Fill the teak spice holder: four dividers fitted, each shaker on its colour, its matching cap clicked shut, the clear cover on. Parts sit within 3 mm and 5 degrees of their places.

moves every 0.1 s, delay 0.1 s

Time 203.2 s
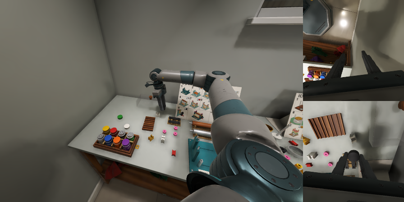C536 R522626400524597490542499591040e582555369 L363586247497597526401500489057e353556153 E464536

R445499457499476500500
R445500457499477501500e456500510
R444500457499477501500e452497510
R444499457499477501500e448498508
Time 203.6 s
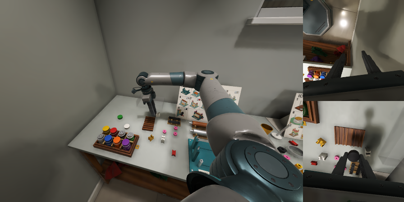C536 R503626387526597497516499599040e570555373 L363586247497597526401500489057e353556153 E464536

R444499457500476500500
R444499457500476500500
R444499457500476500500
R445500457500476501500
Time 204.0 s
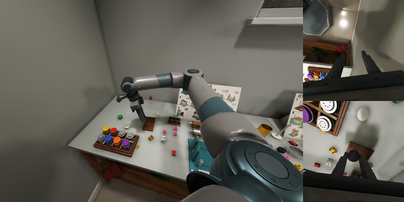C536 R485626373526597503489499599040e552555375 L363586247497597526401500489057e353556153 E464536

R446500458500477501500
R449500461500478501500e442499494
R454500465499480501500e445489491
R462501471499484500500e454485491
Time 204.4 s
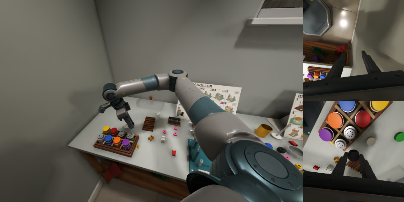C536 R467626359524597510463499593040e533555374 L363586247497597526401500489057e353556153 E464536

R472504478500489500500e465488492
R483504486500493501500e479497495
R492504492e489500497
Re496500499
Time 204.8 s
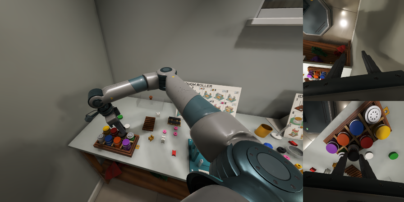C536 R456627351523596514449500586040e520552372 L363586247497596526401500489057e353556153 E464536

hold
hold
hold
R501499500
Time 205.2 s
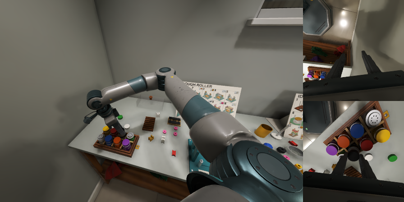C536 R455628350522597514448500586040e519552371 L363586247497596526401500489057e353556153 E464536

hold
R502499501
hold
hold
hold
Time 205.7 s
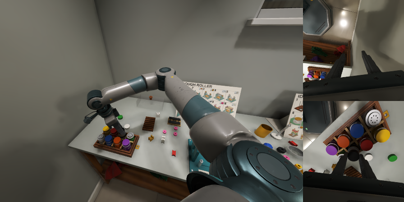C536 R455628351522597514448500586040e519552371 L363587247497596526401500489057e353556153 E464536

R502499500
R503500500
R503504499
R502508499
R501511499
R501512500
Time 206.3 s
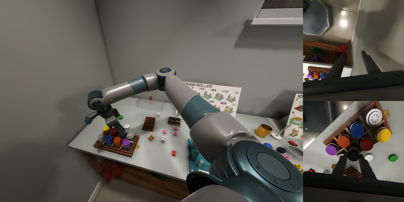C536 R456629351522597514448499586040e520552371 L363587247497596526401500489057e353556153 E464536

R501512500499500500500
R502512500
R501509500
R501510500
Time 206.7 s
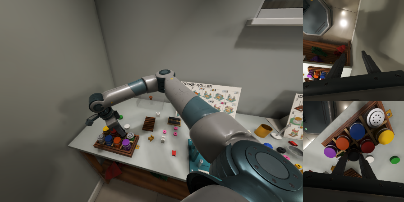C536 R455633351522597513448500586040e519555372 L363587247497596526401500489057e353556153 E464536

hold
R502508500
R502505500
R502501500
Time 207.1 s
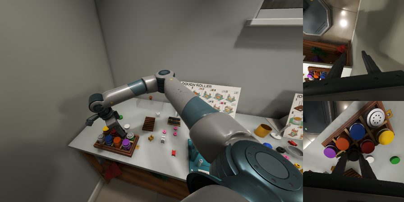C536 R455633351522597513448500586040e519555372 L363587247497596526401500489057e353556154 E464536

R502500500
hold
hold
R501499499
hold
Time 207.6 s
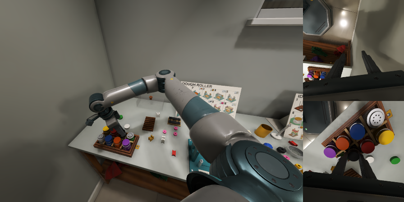C536 R455633351522597513448500586040e520555372 L363587247497596526401500489057e353556153 E464536

hold
hold
R501499500500500500514
hold
R502498500
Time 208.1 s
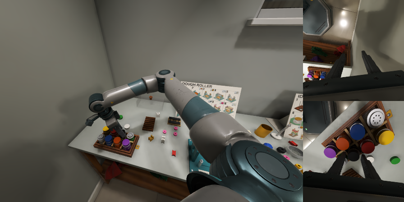C536 R455633350522597513448500586054e519555371 L363587247497596526401500489057e353556153 E464536

R502490501
R501479503
R496474515499500501500
R490477531498500503500
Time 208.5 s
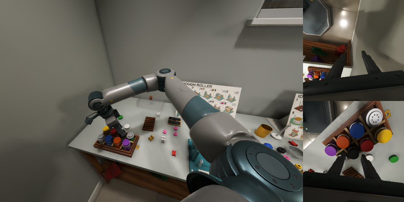C536 R455629351522597513448500586054e520553371 L363587247497596526401500489057e353556153 E464536

R485486546497501505500
R481495556497501506500
R480500560496500507500
R479503561496500508500
